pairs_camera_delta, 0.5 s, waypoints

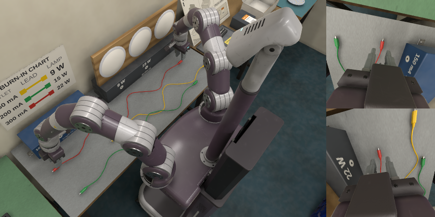R 98 -298 1456, 6 43 90, 75 58 -33, 30. L -449 221 1077, -17 64 75, -75 -58 33, 30. Base. Camera 1118, 6 -55 -84

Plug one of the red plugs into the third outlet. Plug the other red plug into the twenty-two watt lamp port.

R: position x=+0 y=+24 z=+53 rotation rx=+0.3 ry=-0.6 rz=-0.5 | L: position x=-13 y=+34 z=+44 rotation rx=+0.0 ry=-0.3 rz=-0.4 | base forward=+0 left=+0 turn_left=+0.0
